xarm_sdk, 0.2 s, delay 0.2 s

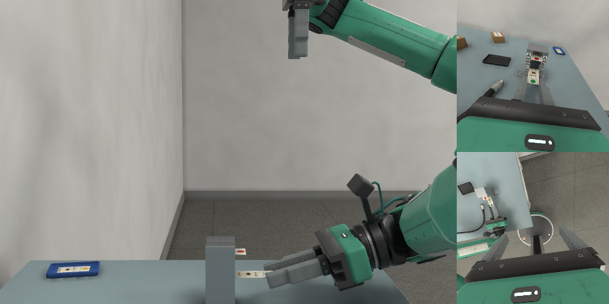R 499 -46 360, 0 0 -100, 0 -100 0, 110. L 546 179 47, 95 4 -30, 5 -100 0, 24. Camera 589 898 315, 3 -99 -14, -100 -3 0
right.set_servo_cartesian([498.8, -46.1, 359.9, 179.9, 0.1, 0.0])
right.set_gripper_position(850)
left.set_servo_cartesian([545.5, 178.8, 46.5, 179.5, -72.8, 3.2])
left.set_gripper_position(188)

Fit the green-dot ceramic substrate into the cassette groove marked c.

right.set_servo_cartesian([498.9, -46.0, 359.8, 179.9, 0.1, 0.0])
left.set_servo_cartesian([552.5, 179.0, 46.5, 179.6, -72.9, 3.0])
left.set_gripper_position(167)
